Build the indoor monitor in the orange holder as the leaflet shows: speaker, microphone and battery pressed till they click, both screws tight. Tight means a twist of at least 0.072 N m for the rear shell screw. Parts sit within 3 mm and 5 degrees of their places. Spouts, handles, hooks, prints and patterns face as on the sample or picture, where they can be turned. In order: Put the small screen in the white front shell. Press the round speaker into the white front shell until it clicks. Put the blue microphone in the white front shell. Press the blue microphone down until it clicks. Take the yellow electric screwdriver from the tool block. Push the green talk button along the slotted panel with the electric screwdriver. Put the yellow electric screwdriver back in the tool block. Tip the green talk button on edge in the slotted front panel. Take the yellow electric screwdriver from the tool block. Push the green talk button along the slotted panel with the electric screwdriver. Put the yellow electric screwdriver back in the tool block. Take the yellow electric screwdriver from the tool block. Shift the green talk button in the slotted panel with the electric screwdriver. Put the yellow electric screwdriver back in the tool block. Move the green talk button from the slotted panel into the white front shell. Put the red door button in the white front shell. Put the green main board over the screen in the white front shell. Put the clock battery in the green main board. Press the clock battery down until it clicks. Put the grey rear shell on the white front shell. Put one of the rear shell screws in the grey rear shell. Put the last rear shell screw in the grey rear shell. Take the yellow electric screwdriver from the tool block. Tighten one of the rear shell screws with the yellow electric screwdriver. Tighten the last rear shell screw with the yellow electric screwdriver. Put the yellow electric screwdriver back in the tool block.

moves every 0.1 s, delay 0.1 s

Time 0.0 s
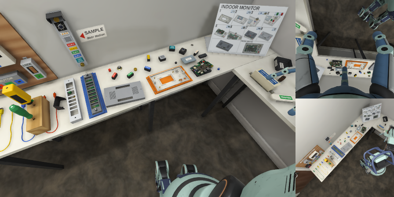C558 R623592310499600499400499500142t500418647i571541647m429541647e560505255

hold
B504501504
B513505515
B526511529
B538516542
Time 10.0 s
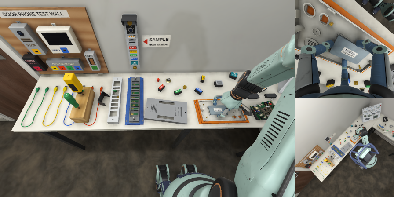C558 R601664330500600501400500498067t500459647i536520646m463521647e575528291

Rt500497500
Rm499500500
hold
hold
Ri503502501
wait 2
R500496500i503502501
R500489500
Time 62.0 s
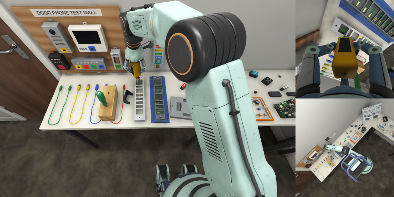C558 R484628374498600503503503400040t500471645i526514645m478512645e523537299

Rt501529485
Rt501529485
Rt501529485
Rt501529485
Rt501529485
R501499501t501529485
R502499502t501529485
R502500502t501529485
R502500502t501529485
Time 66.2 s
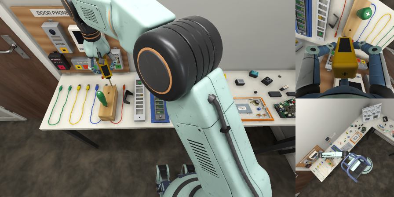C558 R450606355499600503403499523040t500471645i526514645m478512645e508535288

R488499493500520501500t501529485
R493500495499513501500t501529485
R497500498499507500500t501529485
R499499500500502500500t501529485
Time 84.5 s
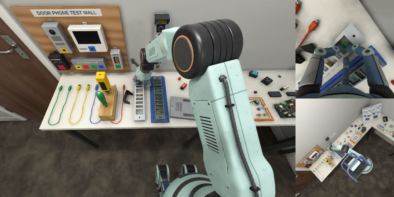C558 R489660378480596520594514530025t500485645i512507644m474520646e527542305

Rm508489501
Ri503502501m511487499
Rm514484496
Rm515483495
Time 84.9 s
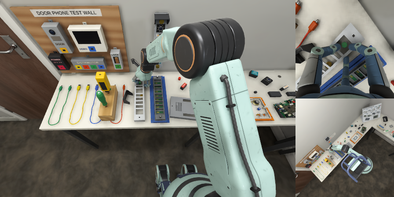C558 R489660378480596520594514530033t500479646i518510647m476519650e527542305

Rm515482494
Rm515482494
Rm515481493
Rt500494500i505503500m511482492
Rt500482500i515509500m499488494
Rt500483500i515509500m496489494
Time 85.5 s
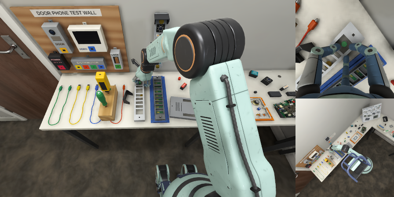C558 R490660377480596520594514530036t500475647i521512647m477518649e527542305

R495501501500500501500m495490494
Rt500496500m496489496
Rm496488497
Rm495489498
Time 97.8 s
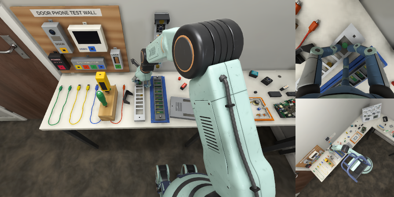C558 R489660378479596520594514531029t500482644i514507643m473521646e527543305

R495500501500501500500i499500500
R494500501500501500500
R494500502500500500500
R495500502500500500500
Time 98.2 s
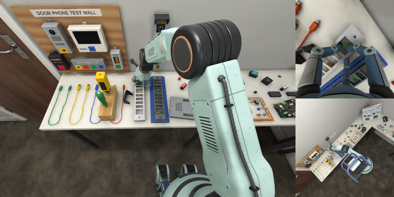C558 R488660378480596519594513530029t500483644i513507643m472523646e526543305

hold
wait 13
R496501502
R496502502t500499500i501500500m508488497
R497503502
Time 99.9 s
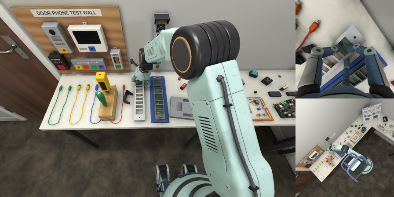C558 R488661378481596519594513531030t500483644i513507643m472523646e526543305

R497504503i501501500
R497504503
R498504503m507489498
hold
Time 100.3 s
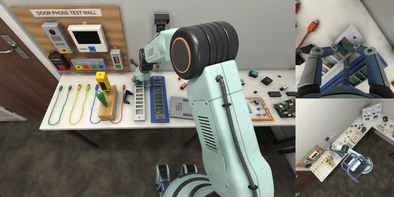C558 R488661378481596519594513530030t500482644i514508643m473522645e526544306

Rt500499500
hold
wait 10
R496503501500500500500
R496504502i501500501
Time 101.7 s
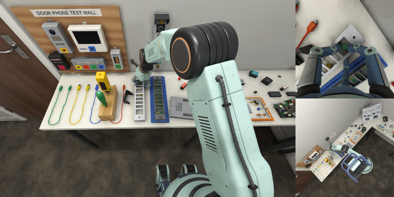C558 R488662378481597518594512530030t500481644i514508643m473522645e526544306

R496505502499501500500m506491499
R497506502499501499500
R497506501499500499500
R496506501499500499500m505491499
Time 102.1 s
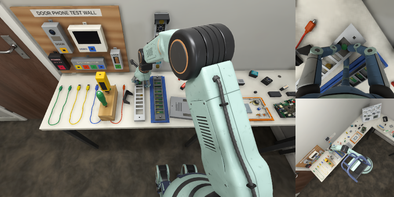C558 R489663378483597516595511530030t500481644i515508644m474521645e525546307

hold
R497506501499500500500
hold
Ri501501500
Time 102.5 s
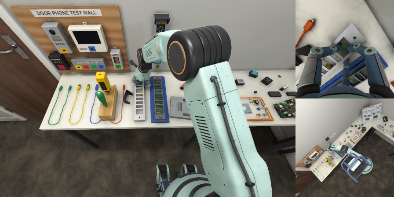C558 R489664379485598515595510530029t500481644i513507643m475521645e524547308

hold
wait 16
R496504501500501500500
R496505501
hold
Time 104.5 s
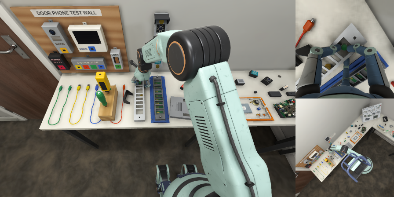C558 R488664379485598515595510530029t500481644i513507642m475521645e524547308

R496506501499500500500
hold
R496506501i503502502
hold
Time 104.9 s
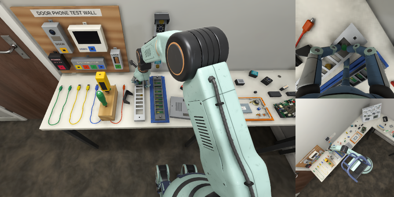C558 R488664379486598514595509530027t500482644i512507641m475521644e524548308

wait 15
Rt500501500i502501501m505490499
Rt500503499i499500500m508489498
Ri499499500m508488498
hold
hold
R496504501
R496503501i499500500
R496502501
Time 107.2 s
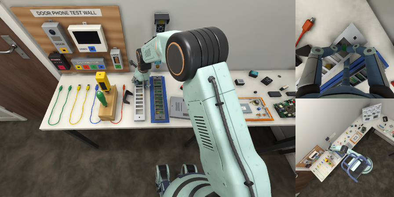C558 R488664379486598514595509530026t500482643i512507642m476521644e524548308

R496501501
R496499501
R496499501
R496498501m508488497
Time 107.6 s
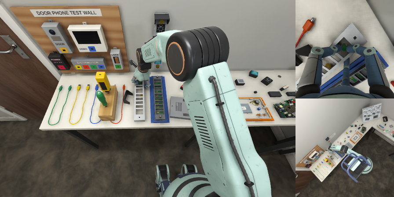C558 R488663378486598514595509530026t500483643i512507642m475521645e524547308

R497497501
Rm510488496
R497498501
hold
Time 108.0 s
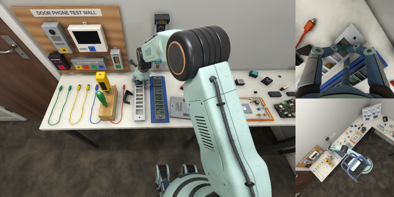C558 R488663378486598514595510530027t500483643i512507642m475522646e524547307

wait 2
R497497500t500500501
R497496500501500501500
R497495501
R497494501501501502500t500502499m509487496
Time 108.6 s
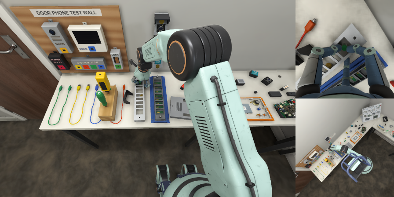C559 R488662378485598514595510530027t500483644i512507642m474522646e525546307

R497493501502501502500
R498493500
R499494501501500501500t500501499
Rm510487495
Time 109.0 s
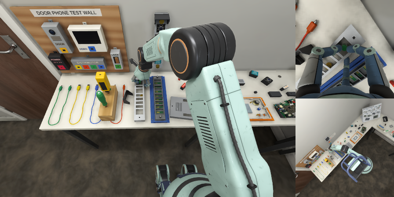C558 R489661379483597516595511530026t500484644i512507642m474522646e525545306

R500498502
R501498502m509489496
R501499502
R500499502t500504499i496496498m509491497
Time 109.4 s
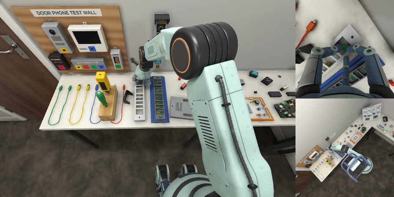C558 R490660379483597516595512530023t500484643i512507642m477518645e526544306

Ri497497499m509490496
R499500501
hold
Rm507491497
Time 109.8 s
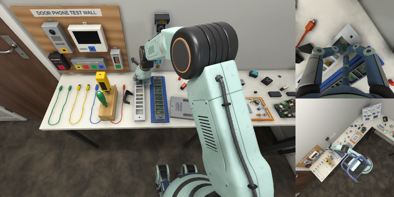C558 R490660379483597516595511530021t500485643i512507643m479517645e526545306

hold
Ri496497498
hold
R498498501t500501500i497497498
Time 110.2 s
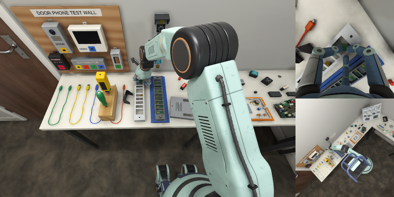C558 R490660379483597516595511530020t500486643i511508643m479517645e526545306

R498496501m506492497
R498494500
R498492500i498498499
R498492500
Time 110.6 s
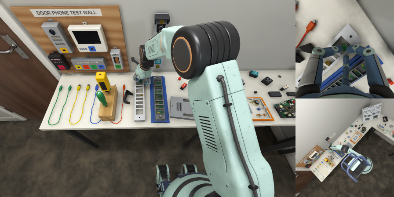C558 R490658379483597517595512530016t500485644i511507643m483511643e527543305

R500494501t500499500i501500500m498500501
R501496504501500498500t500496502i504502502m493503503
R501498508501500495500
R500499509501500494500t500501501i500499501m499501501
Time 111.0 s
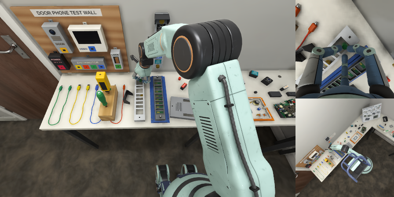C558 R490656381486598517595508530023t500482645i514509644m479512645e526543305

R500499510501500494500t500504499i497498499m503499499
R500500510501500494500t500502501i500499502m501499502
R500501509501500494500t500501502i500500503m501500502
R500502506501500495500t500501502i500500502m501499502
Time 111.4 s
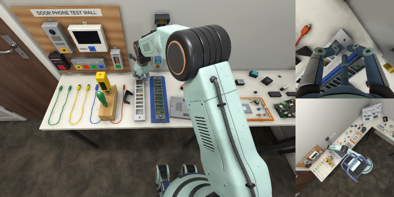C558 R490656385495598519595499530020t500484646i514508646m480512646e523547307

R501503503t500504500i497498500m504498500
Rt500505500i495497500m504497500
Rt500505500m505497500
Rt500505500i496498500m504498500
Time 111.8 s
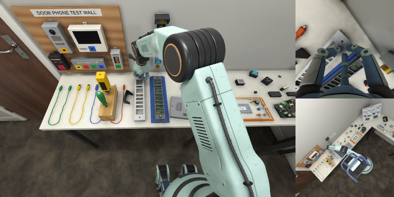C558 R491657386497598519595497530011t500489647i510506647m484509647e523548307

Rt500505500i495497500m505497500
Rt500505500i495497500m505497500
Rm505497500
Rm505497500
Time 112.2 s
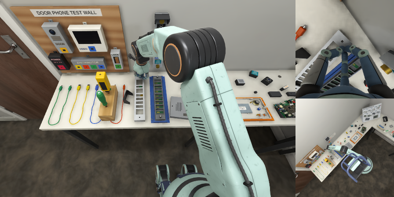C558 R491657386497598519595497530002t500494648i507505648m490506647e523548307

R500498500m505497500
R500493500500499500500m505497499
R498485498500496499500t500505498i494496497m504498498
R494476495500490498500t500506497i493495496m505497497
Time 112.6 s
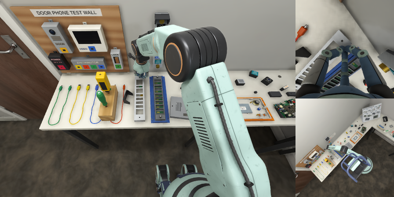C559 R490653386497598519594497533000t500494648i507504648m492504648e523546306

R489471492499482496500t500503498i495497497m502499498
R485471488499474495500t500489500i507503499m492505500
R482474486499469494500t500474500i522512499m479512500
R482474486498468494500t500473499i527515499m475514500
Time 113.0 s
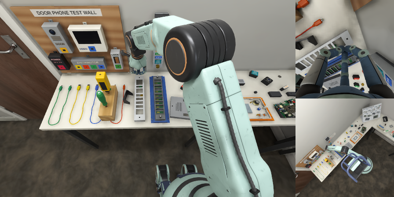C558 R484641381497599517577491564016t500483648i512507647m485509647e522540301

R481474486498468494500t500478499
R482475486498468495500t500489499
R482474486498467495500
R482475486499468495500
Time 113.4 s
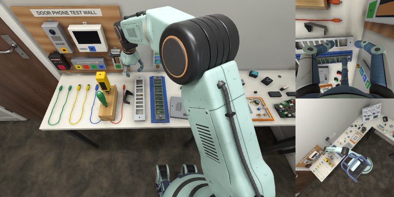C558 R476630375498599513536489593061t500461647i533519647m467519647e519536297

R482475486499468495500
R482475486498468496500
R482475486498468496500
R482474486498467496500
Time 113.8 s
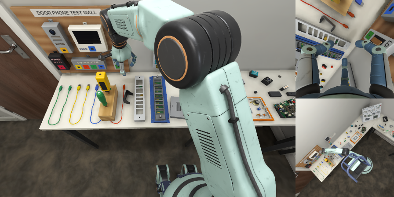C558 R469620370498599510494490599062t500461647i534520647m466519647e517534294

R481476485498468497500
R479477484498468497500
R477480482497467497500
R472484479497467497500
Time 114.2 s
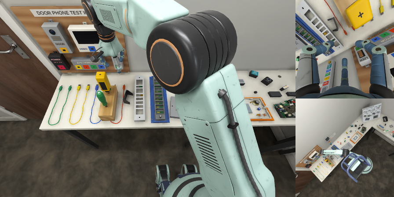C558 R459608362499600506441495581062t500461647i534520647m466519647e513533290

R471490478497471498500
R472494478497475499500
R477497482497481499500
R484500488497488499500
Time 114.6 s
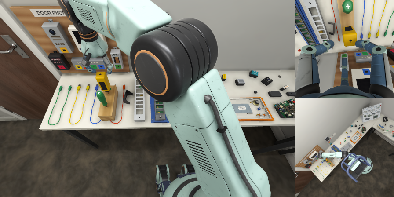C558 R447605353500600501415499553062t500461647i534520647m466519647e507536289

R492501494498494500500
R497500498
R500500499500499500500
hold
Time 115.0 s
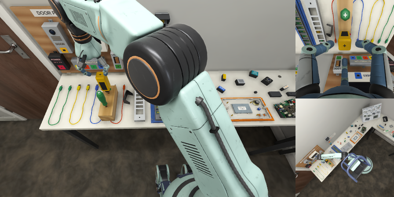C558 R445605351500600500412500548062t500461647i534520647m466519647e505537289

hold
hold
R501504500
R501510499
R500518499
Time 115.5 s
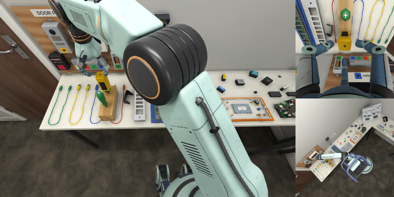C558 R445607351500600500412500548062t500461647i534520647m466519647e505537289

R500525499
R500530500
R500532500
R500530500
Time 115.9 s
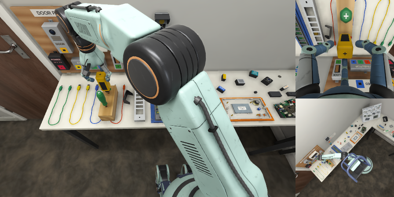C558 R445618351500600500412501548062t500461647i534520647m466519647e504539290

R500526500
R499517502
R499508504
R500503503
